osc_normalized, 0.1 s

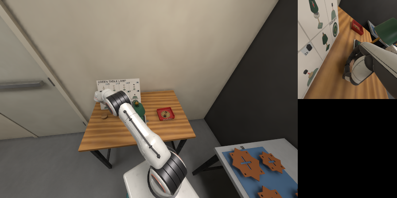R 675 44 5, -1 1 -100, -53 -85 -1, 0, tips 24 51 154, 26 82 156, 9 63 90, -14 58 81, -31 58 73. Camera 15 117 797, 64 -36 -68, -49 -87 0

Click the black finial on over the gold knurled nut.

[-0.003, 0.001, 0.084, 0.000, 0.000, 0.000, 1.00, 0.000, 0.000, 0.000, 0.000, 0.000, 0.000, 0.000, 0.000, 0.000, 0.000, 0.000, 0.000, 0.000, 0.000, 0.000]
